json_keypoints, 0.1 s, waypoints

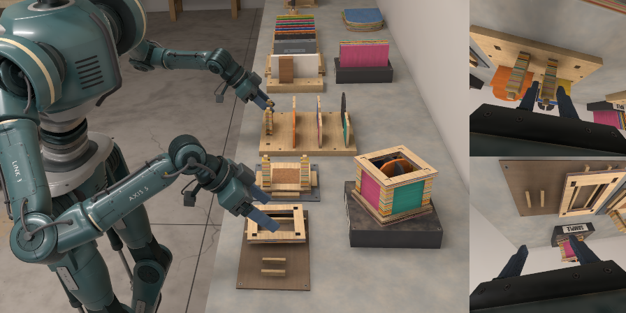R 553 -197 131, 63 28 -73, -40 92 0, 82. L 422 402 65, 68 13 -72, -18 98 0, 36. Base. Camera 759 -1009 758, -27 82 -51, 96 27 -6
{"right": {"points": [477.9, -229.9, 217.8, 573.7, -243.3, 130.3, 533.0, -149.9, 130.8]}, "left": {"points": [340.4, 386.6, 151.8, 416.7, 429.5, 65.1, 426.9, 374.1, 65.0]}, "base": [0.0, 0.0, 0.000]}

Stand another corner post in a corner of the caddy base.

{"right": {"points": [477.9, -229.1, 218.1, 573.5, -243.5, 130.7, 533.7, -149.6, 131.1]}, "left": {"points": [338.7, 387.1, 151.3, 419.3, 412.5, 65.3, 423.2, 390.9, 65.4]}, "base": [-0.2, -0.3, 0.000]}
